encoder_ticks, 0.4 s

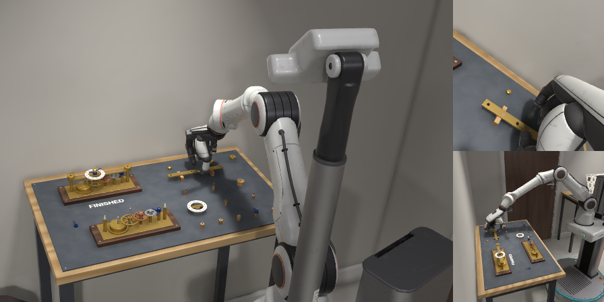R joints 26 43 79 9 27 -29, 770 -291 28, -1 1 -100, 96 -27 -1, 13, tips 24 42 155, 25 91 157, 9 61 105, -14 57 94, -30 56 84. Torso joints 537. Base. Camera -537 833 1067, 63 -60 -49, -66 -75 8
2340,2537,2945,2154,2350,1713,13,24,42,155,25,91,157,9,61,105,-14,57,94,-30,56,84,537,0,0,2048

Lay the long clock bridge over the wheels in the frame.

2341,2539,2950,2171,2338,1701,14,24,41,155,25,90,157,9,62,105,-14,57,94,-30,56,83,537,0,0,2048
